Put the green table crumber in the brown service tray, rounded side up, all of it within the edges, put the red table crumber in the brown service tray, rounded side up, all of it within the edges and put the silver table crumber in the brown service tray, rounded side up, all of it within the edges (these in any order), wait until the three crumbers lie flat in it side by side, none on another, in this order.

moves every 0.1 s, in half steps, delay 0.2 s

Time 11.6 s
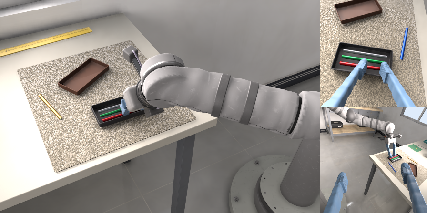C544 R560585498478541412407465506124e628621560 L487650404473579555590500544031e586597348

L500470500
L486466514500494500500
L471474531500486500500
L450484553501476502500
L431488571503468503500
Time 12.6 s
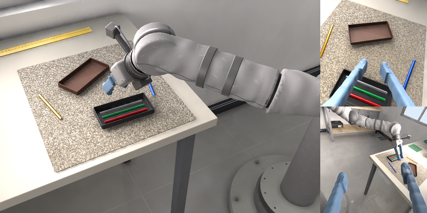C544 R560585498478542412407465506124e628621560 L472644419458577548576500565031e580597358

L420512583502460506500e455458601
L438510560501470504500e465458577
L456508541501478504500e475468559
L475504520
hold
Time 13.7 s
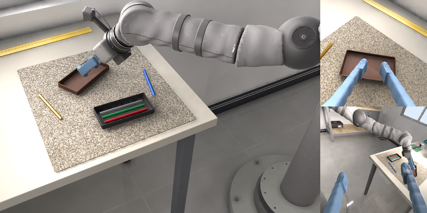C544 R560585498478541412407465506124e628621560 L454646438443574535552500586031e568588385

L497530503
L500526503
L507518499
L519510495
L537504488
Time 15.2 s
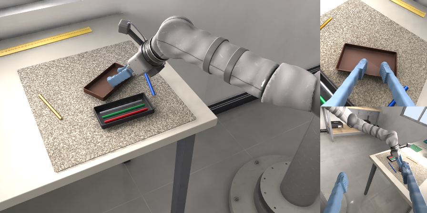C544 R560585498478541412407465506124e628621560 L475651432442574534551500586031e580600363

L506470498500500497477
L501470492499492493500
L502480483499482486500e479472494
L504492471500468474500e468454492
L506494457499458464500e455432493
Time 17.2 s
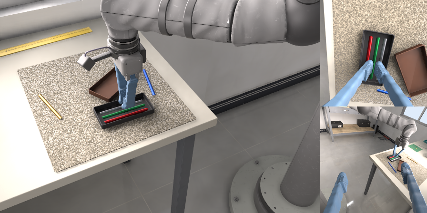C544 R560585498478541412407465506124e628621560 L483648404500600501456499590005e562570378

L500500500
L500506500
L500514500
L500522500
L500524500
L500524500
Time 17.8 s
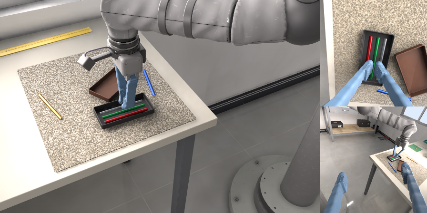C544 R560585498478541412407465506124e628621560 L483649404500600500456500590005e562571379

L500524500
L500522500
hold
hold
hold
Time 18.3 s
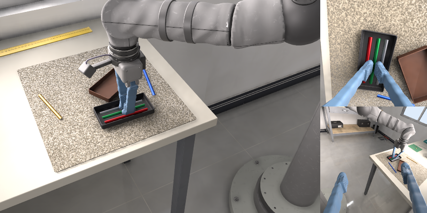C544 R560585498478541412407465506124e628621560 L483653405500600500456500590004e562572382

L502510499500500500495
hold
hold
L500508500
hold
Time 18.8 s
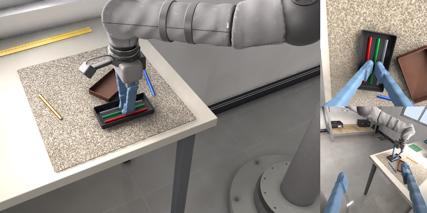C544 R560585498478541412407464506124e628621560 L483653405499600501456499590004e562573381

hold
hold
L502484499
L496460511501494502500
L468452575514458514500
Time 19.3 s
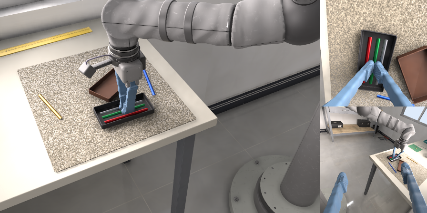C544 R560585498478541412407465506124e628621560 L483653405500600500456499590000e562572382

L438460646529422526500
L428484674535406531500
L435502658531416529500
L457522599522444521500
L476536553
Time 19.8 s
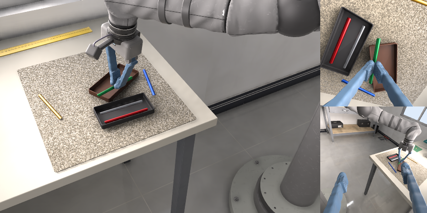C544 R560585498478541412407465506124e628621560 L475647425486598511427482566000e561572387

L491536518
hold
L498510501
L500502500500500500510
hold
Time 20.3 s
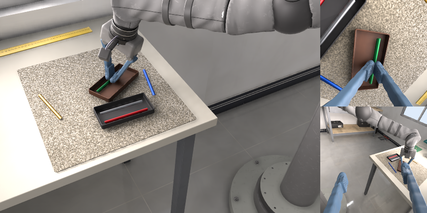C544 R560585498478541412407465506124e628621560 L471652435476596514418472550000e563575396

hold
L499498498500500500506
hold
hold
hold
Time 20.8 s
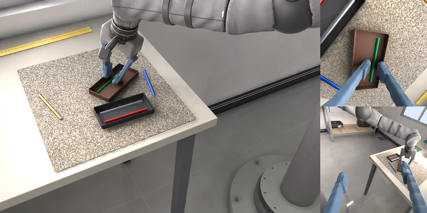C544 R560585498478541412407465506124e628621560 L471652435476596515418472550016e563575396

L502504499
hold
hold
hold
L502490499
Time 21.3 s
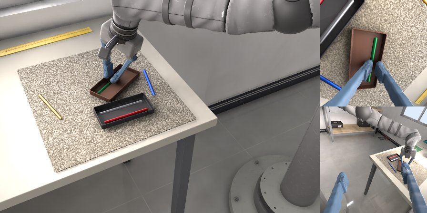C544 R560585498478541412407465506124e628621560 L470652435476596515418472550007e563575395

L503476497499500498524
L509468485496508495500
L513470469492516493500
L523480443488530489500
L532486422486542486500
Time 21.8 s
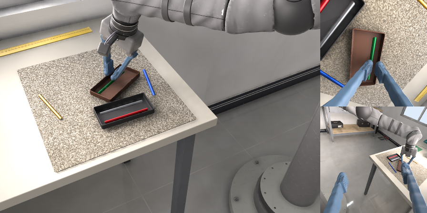C544 R560585498478541412407465506124e628621560 L471648434477596514419473552006e562574393

L540494400482552481500
L544498392479558481500
L542504396479556481500
L539506409481550482500
L530508432486538486500
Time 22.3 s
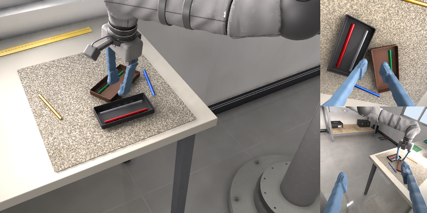C544 R560585498478541412407465506124e628621560 L478646416491599507438488577031e561571383

L521506452491526489500
L511504473495514494500
hold
hold
hold
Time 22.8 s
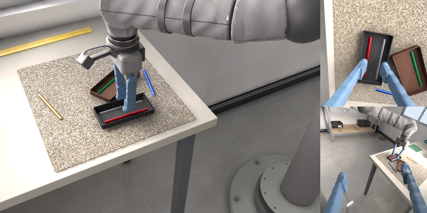C544 R560585498478541412407465506124e628621560 L483647404499600501456499590031e561569378

hold
L499514498
L497526500
L497532500
L498528501
L499518498
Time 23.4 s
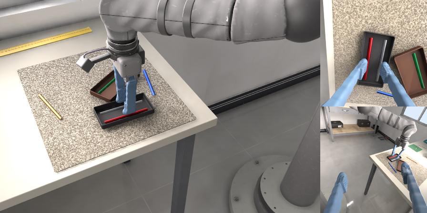C544 R560585498478541412407465506124e628621560 L483650404500600500456500590031e561570379

L500510500500500500484
hold
hold
hold
hold
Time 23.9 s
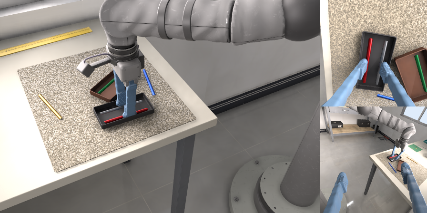C544 R560585498478541412407465506124e628621560 L482652404500600500456500590031e561571382

hold
L499498498
L499490498
L500480500
L500478500
L500482500500500500494
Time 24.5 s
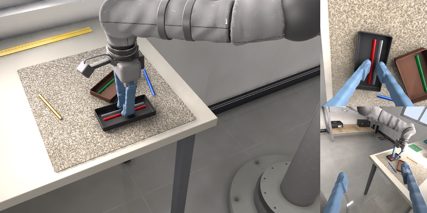C544 R560585498478541412407465506124e628621560 L482652404500600500456500590015e561571382

L500490500
hold
hold
hold
hold
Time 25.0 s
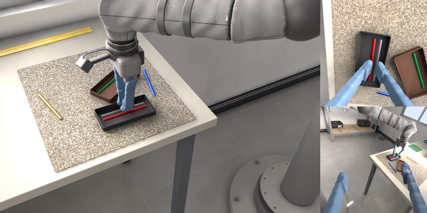C544 R560585498478541412407465506124e628621560 L482649404500600500456500590007e561569380

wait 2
L500496500
L502494499500500500525
L507488484
L514488470
L518492462
L519498466
L514500479
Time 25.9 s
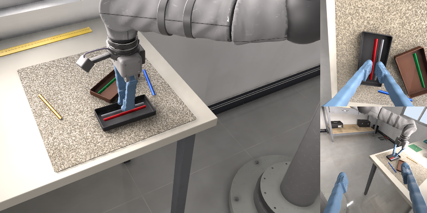C544 R560585498478541412407465506124e628621560 L483648402500600500456500590014e562569376

hold
hold
L500502500
L500512500
L500522500
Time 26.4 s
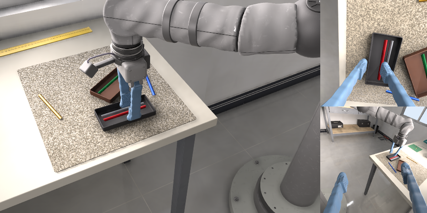C544 R560585498478541412407465506124e628621560 L486647398500600500456500590032e563570369

L500528500
L500526500
L500518500
L500510500498500501492
hold
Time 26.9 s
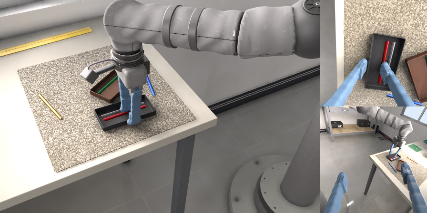C544 R560585498478541412407465506124e628621560 L486652398500600500456500590032e563571371

hold
hold
hold
hold
L500500500
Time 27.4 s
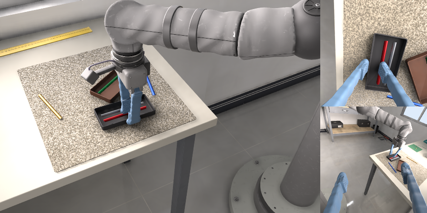C544 R560585498478541412407465506124e628621560 L486652398500600500456500590024e564572371

L500484500
L500470503
L496470511500498500500
L491484520
L487500526502496499500
L488506523500496500484
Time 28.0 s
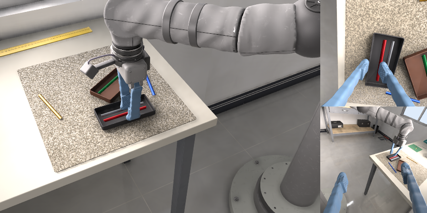C544 R560585498478541412407465506124e628621560 L485648398499600500456500590024e563570370

L491506515
hold
hold
L500500500
hold
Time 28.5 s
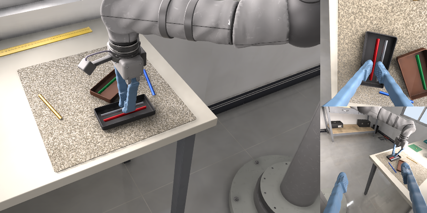C544 R560585498478541412407465506124e628621560 L484649402500600500454500589006e562570376

hold
hold
L500506500
L499512498
L499518498
L499520498
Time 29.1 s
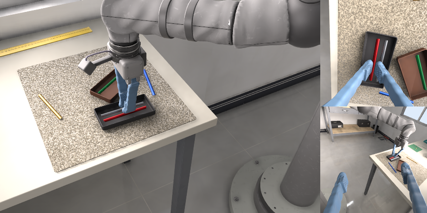C544 R560585498478541412407465506124e628621560 L484649402500600500454500589006e562570376

L500522500
L502522499
L500518500
L500510500500502500494
hold
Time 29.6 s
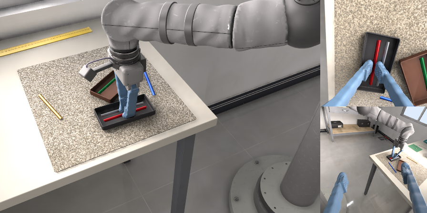C544 R560585498478541412407465506124e628621560 L484653402500600500454500589006e562572378

hold
hold
hold
hold
hold
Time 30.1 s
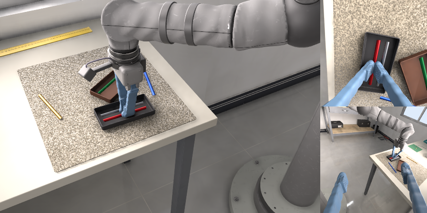C544 R560585498478541412407465506124e628621560 L483653402500600500455500589000e562571379

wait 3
L502484499
L497462513501492502500
L476452576512458511500
L454460646522424521500
L445484676526410523500
L451502658524418520500
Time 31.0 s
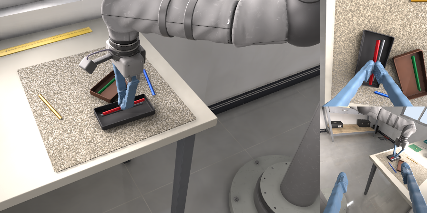C544 R560585498478541412407465506124e628621560 L482648407496600503445496583000e562570377

L468522600517446515500
L483538549
L493536516
L497522503
hold
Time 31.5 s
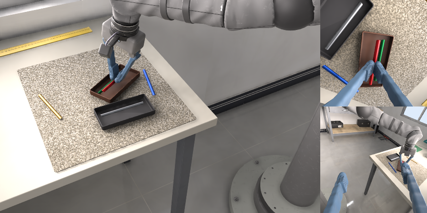C544 R560585498478541412407465506124e628621560 L474651432483598511416480551000e562572393

L500504500498500501510
L500500500
hold
hold
L500498500500500500504
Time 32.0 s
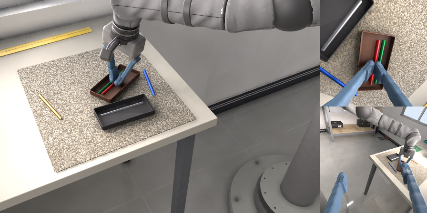C544 R560585498478541412407465506124e628621560 L474652432482598511416479551000e562574395

hold
hold
hold
hold
hold
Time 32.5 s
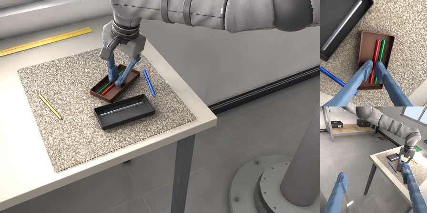C544 R560585498478541412407465506124e628621560 L474652432482598511416479551006e562574395

hold
L499486498
L502472496500500500540
L505466483497508497540
L511472466496518495540
L520480442492532491540
L527486419488542489517e499494442
L535492400486552486500
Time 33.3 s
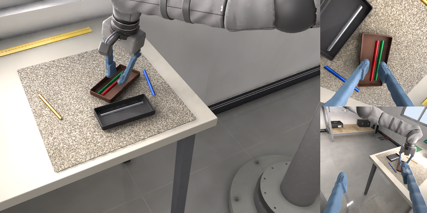C544 R560585498478541412407465506124e628621560 L475648430483598510418480554035e562572391

L537498390485558484500
L537504393485556484500
L531508405487550487500
L524508429490538490500
L517506451494526492500
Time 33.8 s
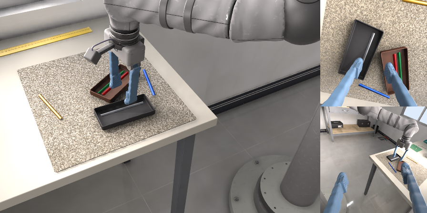C544 R560585498478541412407465506124e628621560 L481646410494600505441493580052e562570378

L510504474496514495500
L504502486497506497500
L502502496
hold
hold
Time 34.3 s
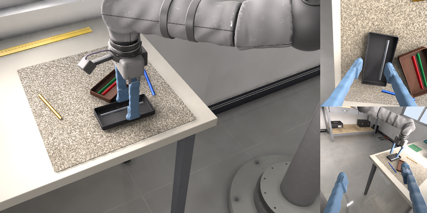C544 R560585498478541412407465506124e628621560 L484647400500600500457499590052e562569373

hold
L500510500500502500500
L498520501500504500500
L498530501
L497528500
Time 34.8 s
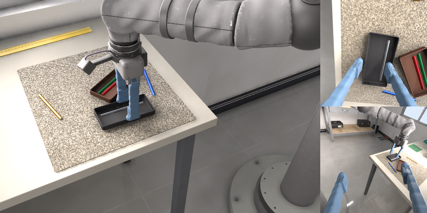C544 R560585498478541412407465506124e628621560 L484648400500600500457500590052e562569373

L499520498
L500510500500500500491
hold
hold
hold
hold
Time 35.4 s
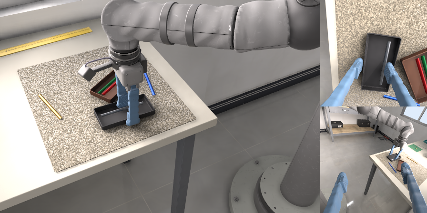C544 R560585498478541412407465506124e628621560 L484652400500600500458500591052e562571376

hold
L500498500
L500482500
L498466501
L493468513500498500500
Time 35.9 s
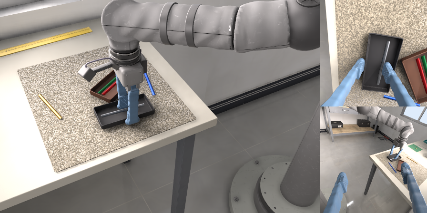C544 R560585498478541412407465506124e628621560 L484652400500600500458500591043e562571376

L489482524500496500500
L487500531
L487506529500496500465
L491506518
L495504509
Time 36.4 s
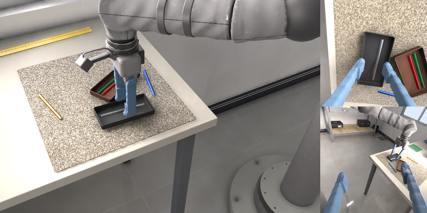C544 R560585498478541412407465506124e628621560 L482648404500600500457500590043e561569379

hold
hold
hold
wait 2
L503500500500504500500
L506500498500508500500
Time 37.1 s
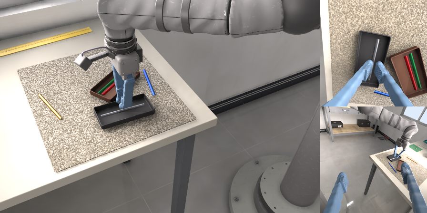C544 R560585498478541412407465506124e628621560 L481649406500600500456500590006e561568384

L506506498500508500500
L503512497
L502518499
L500520500
L500522500
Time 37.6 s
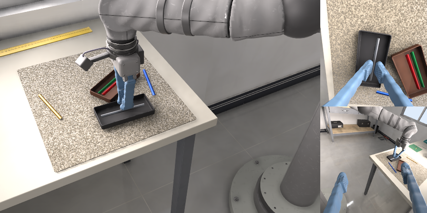C544 R560585498478541412407465506124e628621560 L482650405500600500459500591006e561569382

L500524500
hold
L500510500498500501494
hold
L500508500
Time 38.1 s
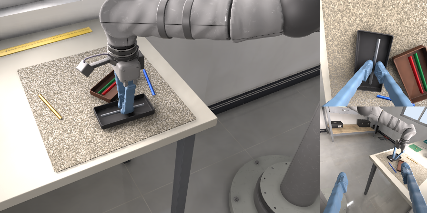C544 R560585498478541412407465506124e628621560 L482653405500600500459500591006e561571385

hold
hold
hold
hold
hold
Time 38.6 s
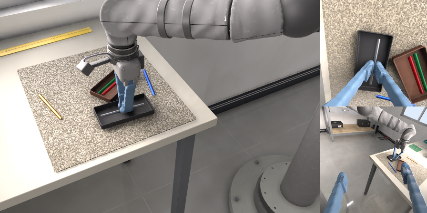C544 R560585498478541412407465506124e628621560 L482653405500600500459500591000e561571385

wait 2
L500484500
L498462510503494500500
L486452563510456510500
L476460623520416515500
L472484646522400518500
L473502632521410516500e506530549
L483522584513442513500
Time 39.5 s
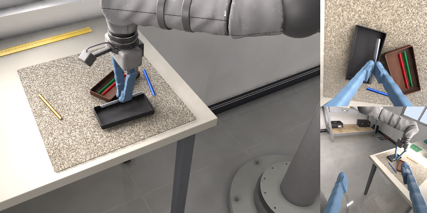C544 R560585498478541412407465506124e628621560 L480647413495600504443495582000e561569383

L490538542
L496536514
L498524501501498502500
hold
L500502500500500500510
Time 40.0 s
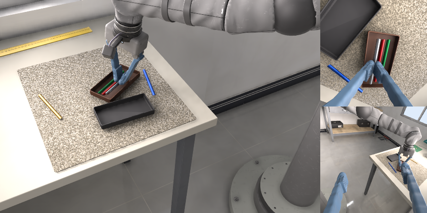C544 R560585498478541412407465506124e628621560 L477651430485599509416483551000e562574392

L500498500
L500496500500500500500
hold
L500500500
L500500500500500500492
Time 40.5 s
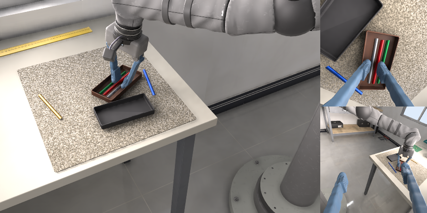C544 R560585498478541412407465506124e628621560 L477652430485599509416483551016e562574392

hold
hold
hold
hold
hold
L500484500
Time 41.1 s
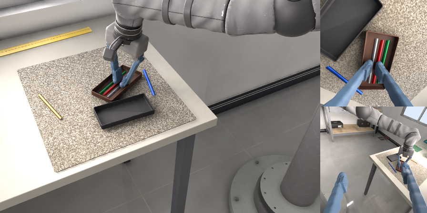C544 R560585498478541412407465506124e628621560 L477652430485598509416483551006e562575392

L504470499500500500494
L522464490
L544474478
L557490469e514512391
L557504469
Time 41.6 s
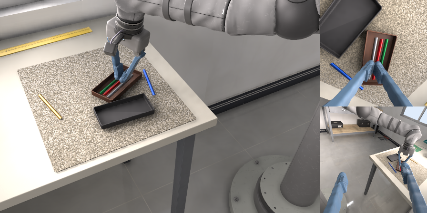C544 R560585498478541412407465506124e628621560 L479648430485598509416482551000e562574388

L544516478
L527524486
L511530494
L503530497
L494522502501500502500
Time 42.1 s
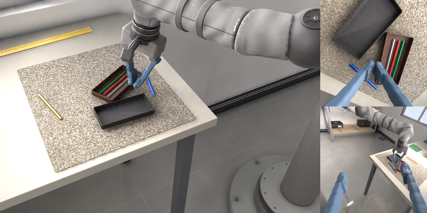C544 R560585498478541412407465506124e628621560 L487649425485598509416482551000e565577371

L482510507504500505500
L469502510506500508500
L457500514506500511500
L445498518509500514500
L435498522508500516500
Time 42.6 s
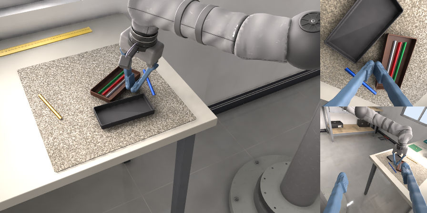C544 R560585498478541412407465506124e628621560 L485653426483598511416479551000e566579373

L429498524509500518500
L429498524511500520500
L435498522509500518500
L443498518508500516500
L454498514506500513500
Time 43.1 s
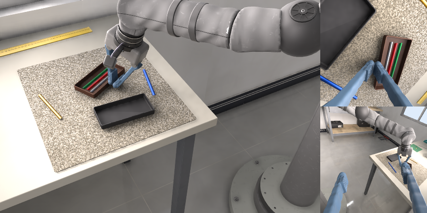C544 R560585498478541412407465506124e628621560 L472652430472595517419467549000e564579382

L468498511505500509500
L481500505
L490500503
hold
hold
